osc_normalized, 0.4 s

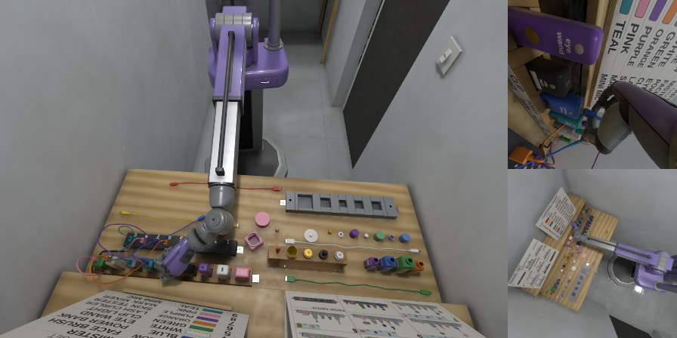R 832 -286 127, -20 -87 -46, 97 -24 2, 0, tips 17 36 104, 19 58 103, 7 32 71, -7 29 64, -17 31 57. Base. Camera 1032 -8 891, -55 4 -83, 9 100 -2

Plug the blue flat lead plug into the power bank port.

[0.004, 0.025, -0.024, -0.005, -0.042, -0.022, 1.00, 0.004, 0.007, -0.006, 0.005, -0.009, -0.002, 0.000, -0.001, -0.004, 0.000, 0.000, 0.000, 0.000, 0.000, 0.000, 0.000, 0.000, 0.000]
